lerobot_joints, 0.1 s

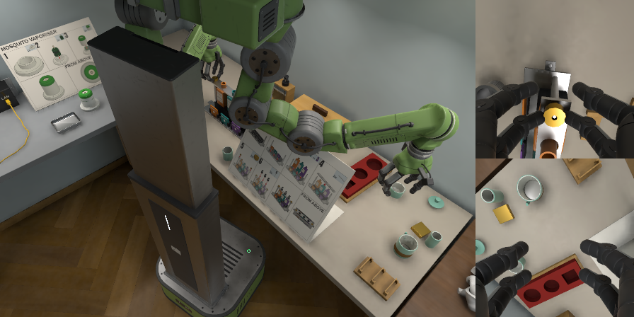R joints 69 -13 66 63 113 156 -86, 228 -578 237, 0 0 -100, -65 76 0, 56, tips 18 -36 146, 18 36 147, -18 36 147, -18 -36 146. L joints 13 -14 47 75 127 139 -75, 454 285 151, 0 0 -100, 99 -15 0, 37, tips 19 26 147, 18 -26 147, -18 -18 145, -18 19 146. Torso joints 839. Base. Camera -529 -537 1039, 54 38 -75, 57 -82 -1
{"right_j1.pos": 69.1, "right_j2.pos": -13.3, "right_j3.pos": 66.1, "right_j4.pos": 62.8, "right_j5.pos": 113.4, "right_j6.pos": 155.8, "right_j7.pos": -86.4, "right_grip.pos": 44, "right_thumb_x.pos": 18.3, "right_thumb_y.pos": -36.0, "right_thumb_z.pos": 146.3, "right_index_x.pos": 18.4, "right_index_y.pos": 36.1, "right_index_z.pos": 146.6, "right_middle_x.pos": -18.4, "right_middle_y.pos": 36.0, "right_middle_z.pos": 146.5, "right_ring_x.pos": -18.4, "right_ring_y.pos": -35.8, "right_ring_z.pos": 146.4, "left_j1.pos": 13.3, "left_j2.pos": -13.9, "left_j3.pos": 47.4, "left_j4.pos": 74.6, "left_j5.pos": 126.9, "left_j6.pos": 138.9, "left_j7.pos": -75.1, "left_grip.pos": 29, "left_thumb_x.pos": 18.8, "left_thumb_y.pos": 26.4, "left_thumb_z.pos": 146.5, "left_index_x.pos": 18.4, "left_index_y.pos": -26.2, "left_index_z.pos": 146.6, "left_middle_x.pos": -18.4, "left_middle_y.pos": -18.1, "left_middle_z.pos": 145.1, "left_ring_x.pos": -18.4, "left_ring_y.pos": 18.8, "left_ring_z.pos": 145.7, "t1.pos": 839.3, "forward.pos": 0.0, "left.pos": 0.0, "turn_left.pos": 0.0}

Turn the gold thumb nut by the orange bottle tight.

{"right_j1.pos": 69.0, "right_j2.pos": -13.4, "right_j3.pos": 66.2, "right_j4.pos": 62.9, "right_j5.pos": 113.4, "right_j6.pos": 155.8, "right_j7.pos": -86.3, "right_grip.pos": 45, "right_thumb_x.pos": 18.3, "right_thumb_y.pos": -36.5, "right_thumb_z.pos": 146.2, "right_index_x.pos": 18.4, "right_index_y.pos": 36.4, "right_index_z.pos": 146.6, "right_middle_x.pos": -18.4, "right_middle_y.pos": 36.3, "right_middle_z.pos": 146.6, "right_ring_x.pos": -18.4, "right_ring_y.pos": -36.6, "right_ring_z.pos": 146.4, "left_j1.pos": 13.0, "left_j2.pos": -14.3, "left_j3.pos": 49.3, "left_j4.pos": 72.3, "left_j5.pos": 128.3, "left_j6.pos": 136.9, "left_j7.pos": -89.1, "left_grip.pos": 29, "left_thumb_x.pos": 18.9, "left_thumb_y.pos": 26.3, "left_thumb_z.pos": 146.5, "left_index_x.pos": 18.4, "left_index_y.pos": -26.9, "left_index_z.pos": 147.1, "left_middle_x.pos": -18.4, "left_middle_y.pos": -2.3, "left_middle_z.pos": 138.4, "left_ring_x.pos": -18.4, "left_ring_y.pos": 2.5, "left_ring_z.pos": 139.1, "t1.pos": 839.3, "forward.pos": 0.0, "left.pos": 0.0, "turn_left.pos": 0.0}
